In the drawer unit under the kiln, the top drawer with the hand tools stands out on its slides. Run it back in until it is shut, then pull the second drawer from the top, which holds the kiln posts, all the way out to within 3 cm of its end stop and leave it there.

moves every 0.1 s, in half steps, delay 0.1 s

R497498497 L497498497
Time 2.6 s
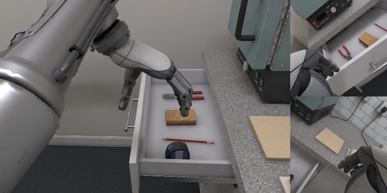C535 R503571349500600500600500493104t509490633i525612635m507613635r489613631e459535266 L461597474500600500400500507104t509510633i525388635m506387635r489387631e369601492

L498502493499500501500t501496501i500504501m500504500r500504500
L500508486497502503500t501493501i500507501m500507500r500507500
L504518473493504504500t502490500i500510500m500510500r500510500
R499498499 L505530460489506509500t502490500i500510500m500511500r500511500
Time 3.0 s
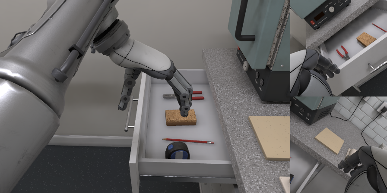C535 R503571349500600500600500493104t509490633i525612635m507613635r489613631e459535266 L461600471497600497400498509091t510503634i525396636m506394635r489394631e369601492

L506544445485510513500t502490500i500510500m500511500r500511500
L509558431480512515500t502490500i500510500m500511500r500511500
L507568423478512515500t502490500i500510500m500511500r500510500
L503576425476510516500t502490500i500510500m500511500r500511500
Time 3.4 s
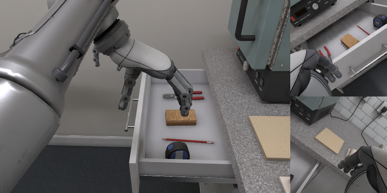C535 R503571349500600500600500493104t509490633i525612635m507613635r489613631e459535266 L462612457486598485402488518065t512490634i525409636m506409635r489408631e371602492

L497584431475506512500t502490500i500510500m500511500r500511500
L492592439475504509500t502490500i500510500m500511500r500511500
L486594448475502506500t501491500i500506500m500505500r500505500
L482594455476500505500t500498500i500505500m500504500r500504500
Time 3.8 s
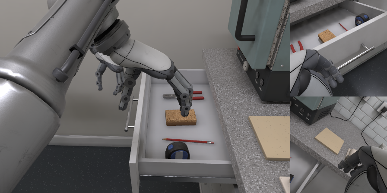C535 R503571349500600500600500493104t509490633i525612635m507613635r489613631e459535266 L461631443476592469404483524041t514478634i525420636m506421635r489421631e370611490

L485582464482498502500t500498500r500502500
L494564472486498500500t500499500i500504500
L505540480490498499500t500491498i500506498m500503499
L515516490497498497500t500499500i500500499m500501500
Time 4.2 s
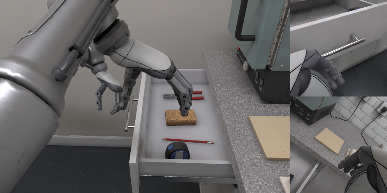C535 R503571349500600500600500493104t509490633i525612635m507613635r489613631e459535266 L460646436475587458404485525034t514475634i525425635m506423635r489422631e366622486

L515502495500498497500i500498500
L507498498
Lm500499500
hold
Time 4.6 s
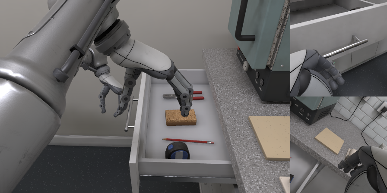C535 R503571349500600500600500493104t509490633i525612635m507613635r489613631e459535266 L462646436477588458404486524035t514475634i525423635m506424635r489422631e367623486

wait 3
L497496497
hold
L497496497
hold
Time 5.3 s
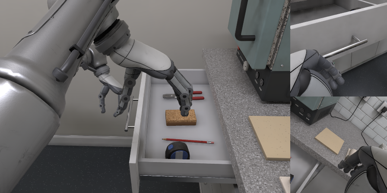C535 R503571349500600500600500493104t509490633i525612635m507613635r489613631e459535266 L462646436477588458404486524036t514475634i525423635m506423635r489422631e367622486

hold
L508496497501500499500
L520496497501498496500
L532496495501498493500
L544494495501496490500
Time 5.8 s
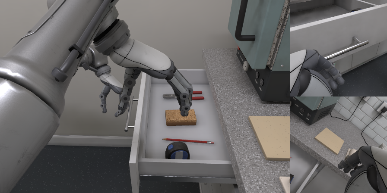C535 R503571349500600500600500493104t509490633i525612635m507613635r489613631e459535266 L465646435478588458404487523035t514475634i525423635m506426635r489422631e370623486

L559492493502494483500
L573492493504490476500m501494501
L585492493506488470500m501493501
L593496492506486467500m500493501
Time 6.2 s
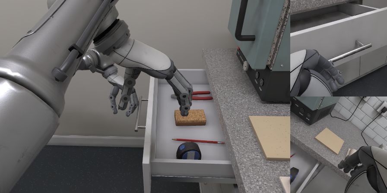C535 R503571349500600500600500493104t509490633i525612635m507613635r489613631e459535266 L479645434492591459402500518034t514476634i525423635m507426635r489423631e379627484

L599498490506486465500m500494501
L600500488506486465500
L599500490506484465500m500493501e557572447
L599498490505484463500e557576438
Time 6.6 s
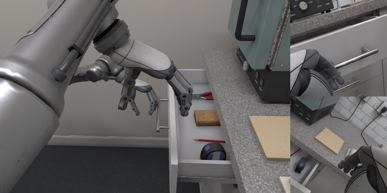C535 R503571349500600500600500493104t509490633i525612635m507613635r489613631e459535266 L502645433519591464403524508035t514476634i525423635m507425635r489423631e390640476

L599498490505486463500e558570431
L600500488506486465500m499493501
L600500488506484465500m499492501
L595500488506484465500m500491501
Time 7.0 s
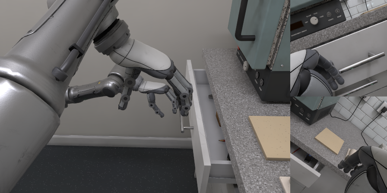C535 R503571349500600500600500493104t509490633i525612635m507613635r489613631e459535266 L524645431545584471412547500035t514476634i525423635m506425635r489423631e403653460

L585502490506486467500
L572502491505490474500
L554502493504492482500m500496501
L541500495504492484500m500496502
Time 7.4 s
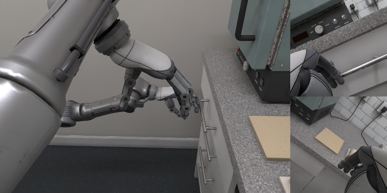C535 R503571349500600500600500493104t509490633i525612635m507613635r489613631e459535266 L543645429564573478424565495037t514476634i525423635m506421635r489423631e412661446

L528500497503494489500
L520500497503496491500m500502500
Lm500502500
hold
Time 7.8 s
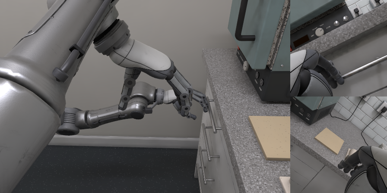C535 R502571349500600500600500493104t509490633i525612635m507613635r489613631e459535266 L549645429571568482430571493036t514476634i525423635m506423635r489423631e415663440

L504502499499500501500
hold
L501504499m500497502
L496510499501500499500m500496502
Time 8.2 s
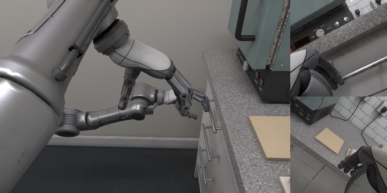C535 R503571349500600500600500493104t509490633i525612635m507613635r489613631e459535266 L549645429571568482430571493035t514476634i525424635m506425634r489423631e415663439

L489516497501500496500
L480524495504498490500m500496501
L470534494507498484500
L466550489508498477500m500501499
